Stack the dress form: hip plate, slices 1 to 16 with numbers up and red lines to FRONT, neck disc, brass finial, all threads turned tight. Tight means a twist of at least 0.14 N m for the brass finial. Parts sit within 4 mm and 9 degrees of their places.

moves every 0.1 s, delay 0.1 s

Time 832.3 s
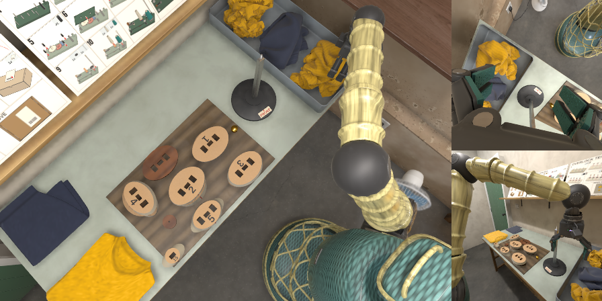C575 R584772398500600499454499411112e556678288

hold
R500498500
R500495500e500496500
R500491499e500491500
R500488499e500486500
R500484499e500483500
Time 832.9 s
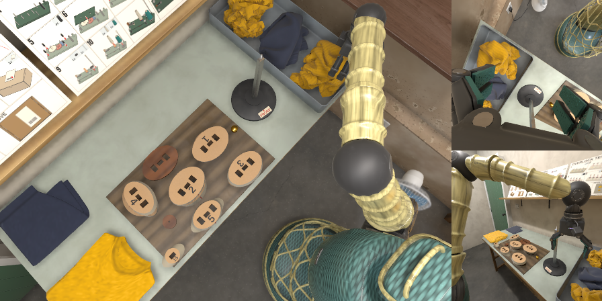C575 R584769398500600499454499411112e556677288

R500480500e500481500
R500476500e501480499
R500474500e501479498
R500477499e500479499
R500479499e500479500
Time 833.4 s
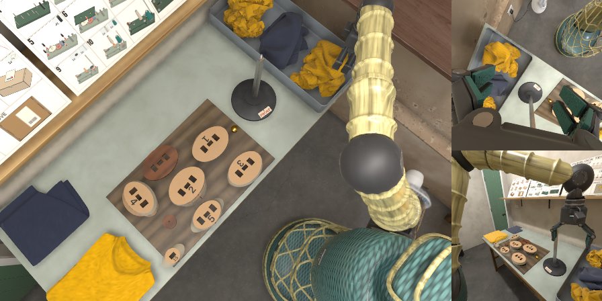C575 R584757398499600499454499411112e557666287

R499480500e500479500
R499479500e500479500
R500479499e500479500
R500478499e500479500
R500479500e500479500
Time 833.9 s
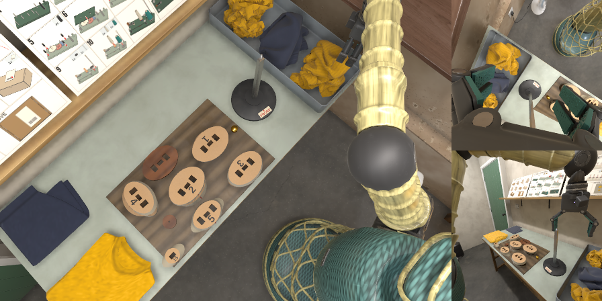C575 R584746398500600499454499411112e557655287

R500479500e500479500
R500480499e500479500
R500479499e500479500
R500479499e500479500
R500479500e500479500
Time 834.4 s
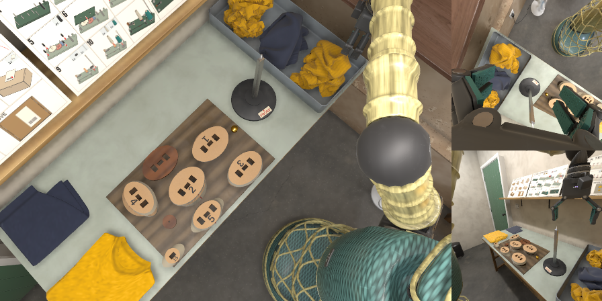C575 R584734398499600499454499411112e557643287

R500478500e500479500
R500479500e500479500
R500479499e500479500
R500479499e500479500
R500479500e500479500
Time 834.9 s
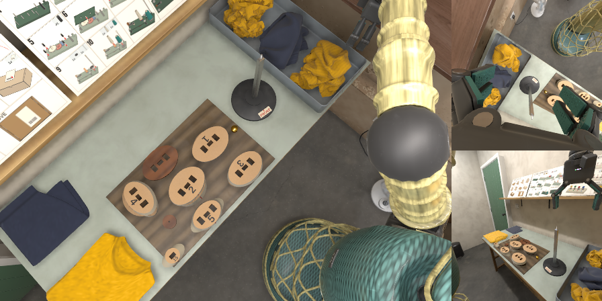C575 R584723398499600499454499411112e557631287

R500479500e500479500
R500479499e500479500
R500479499e500479500
R500479499e500479500
R500479500e500479500
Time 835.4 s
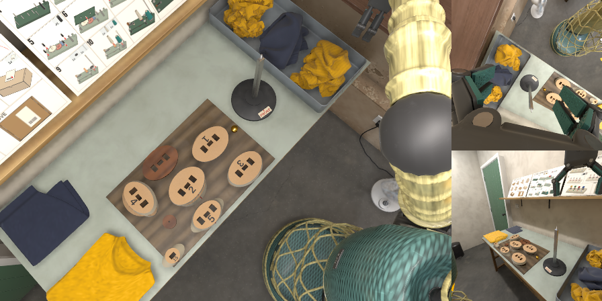C575 R584711398499600499454499411112e557620287

R500479500e500479500
R500480500e500480500
R500482499e499481501
R499486499e498481502
R499490500e499486501
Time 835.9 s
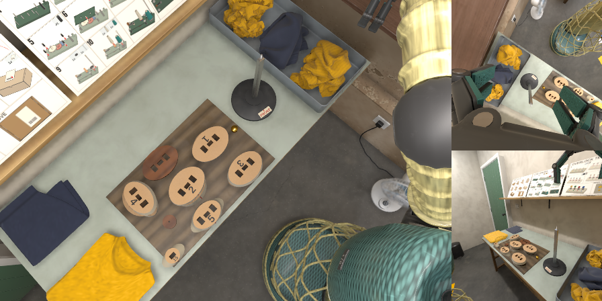C575 R584702398499600499454499411112e556609287

R500494500e500493500
hold
hold
hold
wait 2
B500500501
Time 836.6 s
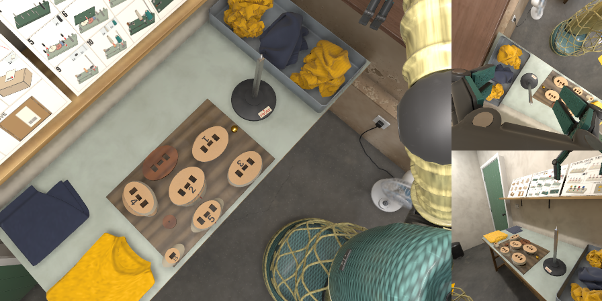C575 R584699398500600499454499411112e556605288

B500500507
B500500516
B500500526
R498499499 B500500535
R498499499 B500500544
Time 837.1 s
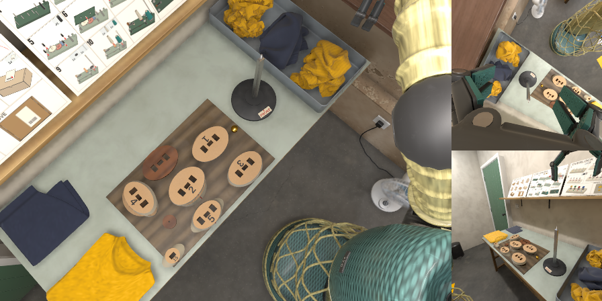C575 R576699397499600499458499409112e553605285

R498499499 B500500552
B500500558
B500500565
B500500570
R499499498 B500500575
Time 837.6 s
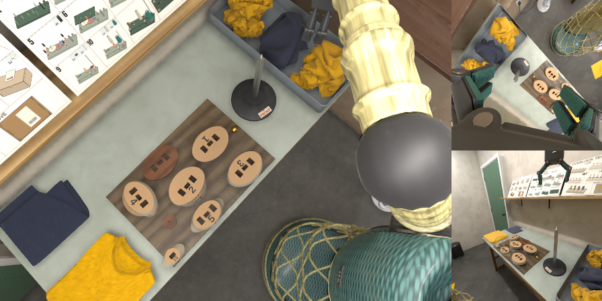C575 R544699388500600499475499403112e541605272

B500500578
B500500580
B500500580
B500500580
B500500579
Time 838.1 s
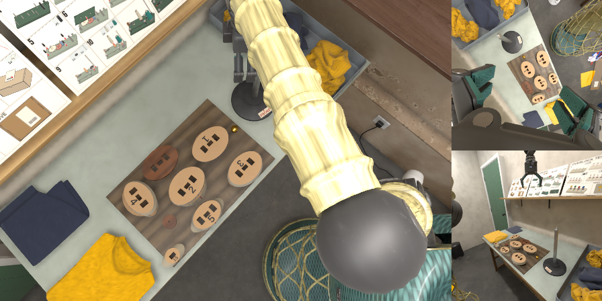C575 R493699357500600499507499400112e528605248

B500500576
B500500572
R501500500 B500500567
B500500561
B500500554
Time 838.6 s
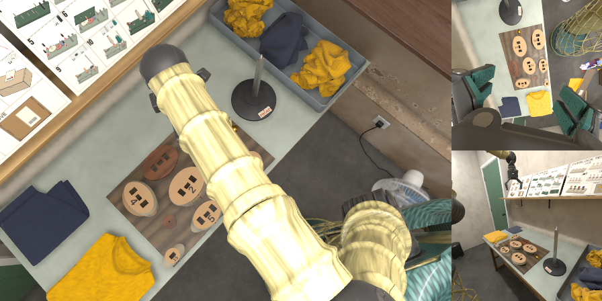C575 R459699319500600499535499406112e523605224

B500500547
R501499501 B500500539
B500500530
R501500501 B500500520
R501500501 B500500510
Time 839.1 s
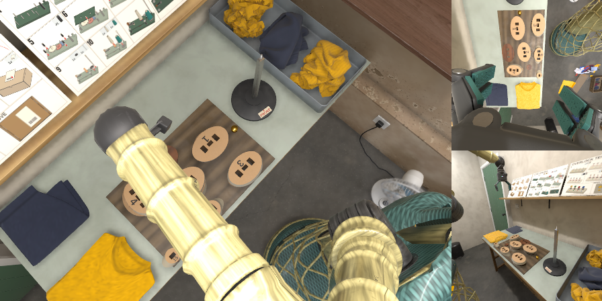C575 R445699292501600499550499413112e523605209

R501500502 B502500503
B507500500
R500500500 B515500500
B523500500
B531500500
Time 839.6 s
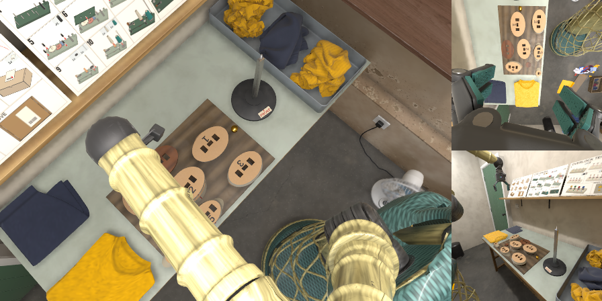C575 R441699288500600499552499414112e520605206

B538500500
B544500500
B550500500
B556500501
B560500501
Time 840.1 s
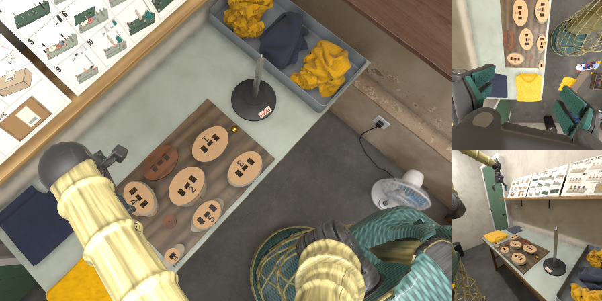C575 R425699278500600499552499415112e502605195

B563500501
B566500501
B567500501
B567500501
B567500502
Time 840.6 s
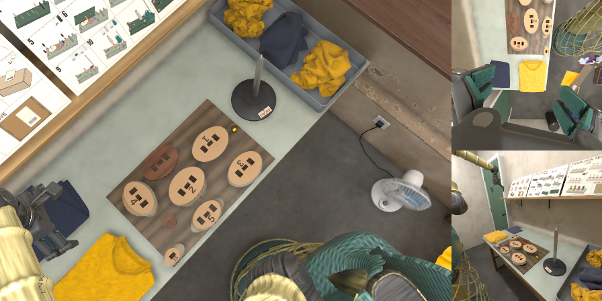C575 R392699257500600499552499415112e472605176

B565500502
B562500501
B559500501
B554500501
B548500501
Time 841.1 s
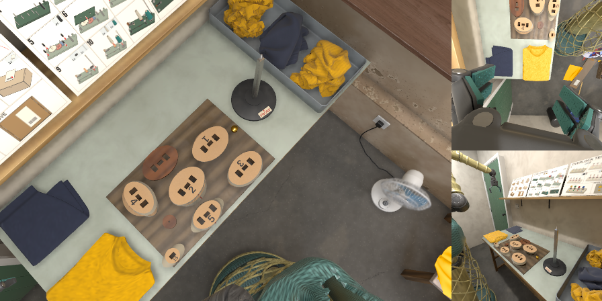C575 R365699240501600499553499415112e443605157

B542500501
B536500501
B529500500
B521500500
B512500500
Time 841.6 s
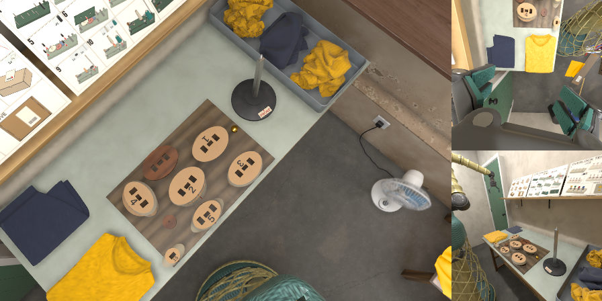C575 R343699226501600499553499415112e424605146

hold
B501500496
B500500490
B499500484
B499500478
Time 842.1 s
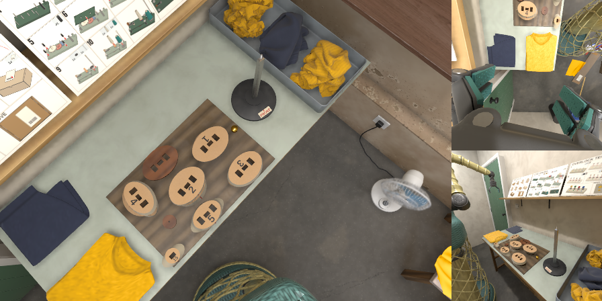C575 R342699226500600499552499414112e421605145

R501500501 B500500471
B500500464
R501499501 B500500459
B500500454
B500500448
